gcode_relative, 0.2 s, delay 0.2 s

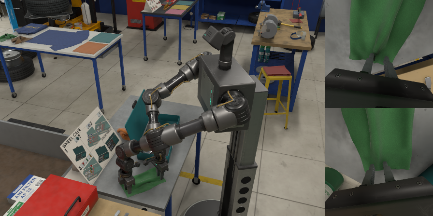R 392 39 855, 0 0 -100, 42 -91 0, 24. L 585 114 855, 0 -1 -100, -42 91 -1, 29. Base. Camera 557 1326 2168, -12 -83 -54, -99 15 -2

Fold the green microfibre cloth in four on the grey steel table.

T1 G91 G1 X-0.7 Y1.2 Z0.1 A0.0 B0.0 C0.0 S30.0
T2 G91 G1 X-0.8 Y1.3 Z0.1 A0.0 B0.0 C0.0 S35.7
